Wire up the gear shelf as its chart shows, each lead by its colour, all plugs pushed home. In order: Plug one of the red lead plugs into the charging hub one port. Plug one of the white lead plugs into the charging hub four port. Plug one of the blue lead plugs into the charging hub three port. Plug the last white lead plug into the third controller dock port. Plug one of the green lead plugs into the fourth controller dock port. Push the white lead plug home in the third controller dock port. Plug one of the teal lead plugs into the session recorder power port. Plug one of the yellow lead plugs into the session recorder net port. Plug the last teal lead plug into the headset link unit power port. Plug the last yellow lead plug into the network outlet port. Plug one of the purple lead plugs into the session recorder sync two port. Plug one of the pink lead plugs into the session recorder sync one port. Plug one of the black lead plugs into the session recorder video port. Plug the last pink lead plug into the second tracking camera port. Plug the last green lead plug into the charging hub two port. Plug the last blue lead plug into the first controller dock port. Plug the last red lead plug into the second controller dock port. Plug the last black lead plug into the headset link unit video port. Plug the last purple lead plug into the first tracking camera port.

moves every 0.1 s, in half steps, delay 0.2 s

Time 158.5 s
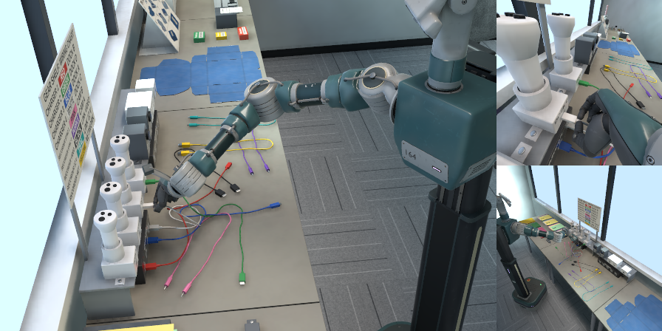C534 R422760581450586497493500600000t517536606i519553606m507544565r490543558l478541553e503695611

Re511542483
R472500490e511544481
Rm500501499r500501499e512546478
Re512546475
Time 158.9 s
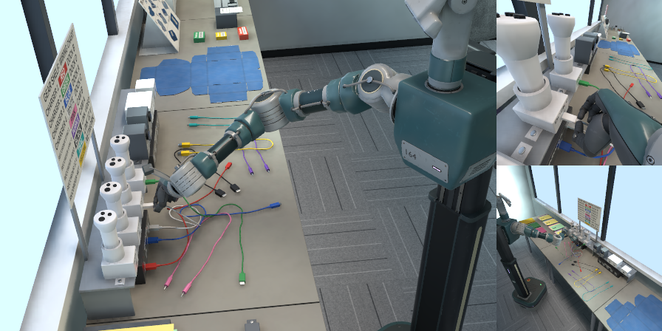C534 R422760581450586497493500600000t517536606i519553606m507544564r490542557l478541552e506703611

Re513546472
Re512546468
Re514546464
Re514546459
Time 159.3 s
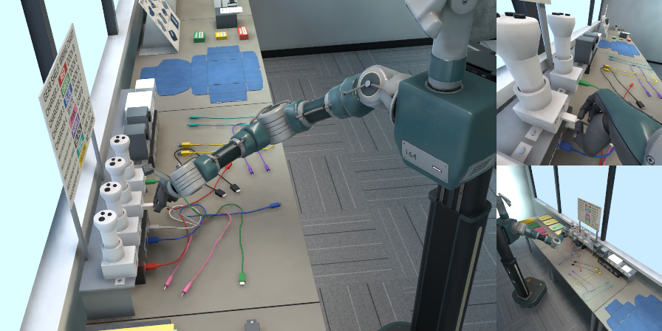C534 R422760581450586497493500600000t517536606i519554606m507545563r490543556l478541552e511712608

Re513544455
R473500492e513542451
Re510540447
Re511536445
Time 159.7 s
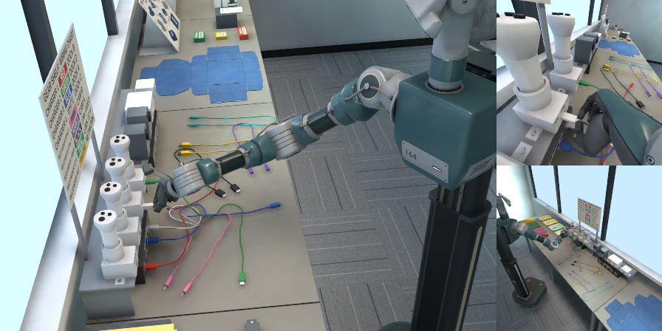C534 R422760581450586496493500600000t517536606i519554606m507545563r490543556l478541552e516723603

Re509532441
R473500492500500500500e508528437
Re506526433
Re505522432
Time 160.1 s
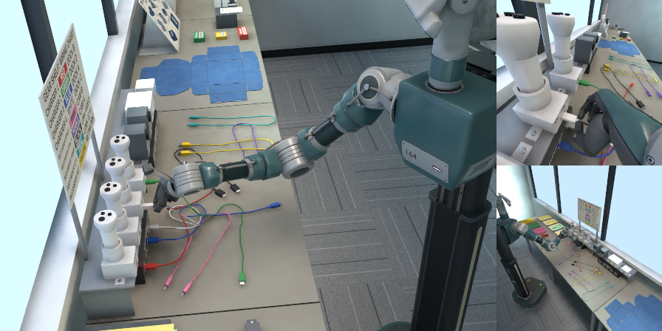C534 R422760581450586496493500600000t517536606i519554606m507545563r490543556l478541552e520732593

Re504516430
Re502510427
R478502493t503514493i503486494e503506436
R492500498t502507496i501494497m500499503r500498502l501500501e508508466
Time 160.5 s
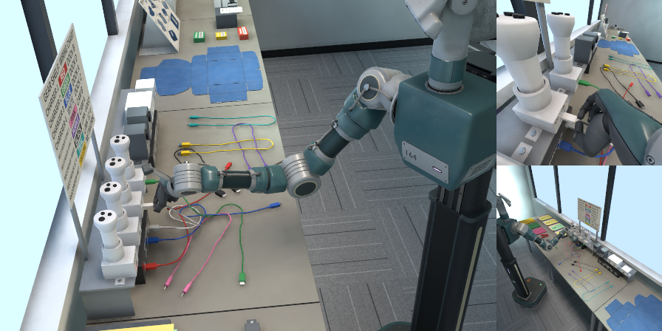C534 R422760581450586496494501600000t517536606i519554606m507545563r490543556l478541552e524738580

R504500502t501497501i499506501m499499504r500499503l501499503
R507500503502500499500t501491501i498513502m499497508r500499506l501498507
R510494501t501489502i498515502m499499508r500499505
R523478502t500489502i498512501m500500506r500499503
